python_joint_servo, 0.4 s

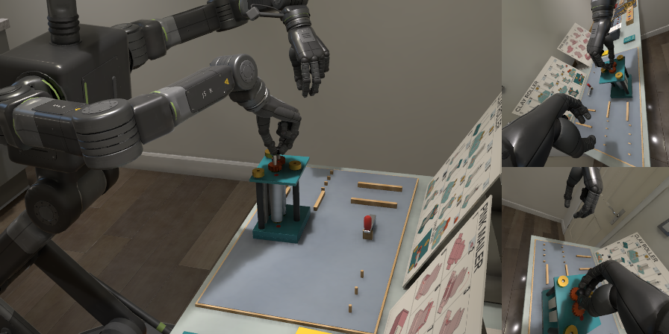R joints 104 30 -92 102 86 -57 25, 484 10 197, -2 1 -100, 62 79 0, 5, tips 15 38 124, 24 63 126, 6 54 124, -10 43 55, -22 42 50. L joints 100 63 -77 103 102 -70 -9, 482 241 245, 0 0 -100, -64 77 0, 29, tips 15 -24 124, 24 -69 125, 6 -69 125, -10 -40 66, -22 -39 60. Torso joints 252. Base. Camera 895 -1253 821, -31 84 -45, 94 32 -6
right.servo_j([1.823, 0.517, -1.597, 1.778, 1.498, -0.989, 0.432])
right.gripper.move(0.005)
right.move_thumb(0.015, 0.038, 0.124)
right.move_index(0.024, 0.063, 0.126)
right.move_middle(0.006, 0.054, 0.124)
right.move_ring(-0.010, 0.043, 0.055)
right.move_little(-0.022, 0.042, 0.050)
left.servo_j([1.742, 1.102, -1.338, 1.804, 1.787, -1.228, -0.151])
left.gripper.move(0.029)
left.move_thumb(0.015, -0.024, 0.124)
left.move_index(0.024, -0.069, 0.125)
left.move_middle(0.006, -0.069, 0.125)
left.move_ring(-0.010, -0.040, 0.066)
left.move_little(-0.022, -0.039, 0.060)
torso.move(0.252)
base.move(0.000, 0.000, 0.000)

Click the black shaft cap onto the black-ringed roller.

right.servo_j([1.821, 0.517, -1.597, 1.776, 1.501, -0.987, 0.430])
right.gripper.move(0.000)
right.move_thumb(0.016, 0.046, 0.122)
right.move_index(0.022, 0.053, 0.123)
right.move_middle(0.006, 0.055, 0.125)
right.move_ring(-0.010, 0.043, 0.056)
left.move_thumb(0.015, -0.025, 0.124)
left.move_index(0.024, -0.068, 0.125)
left.move_little(-0.021, -0.039, 0.059)
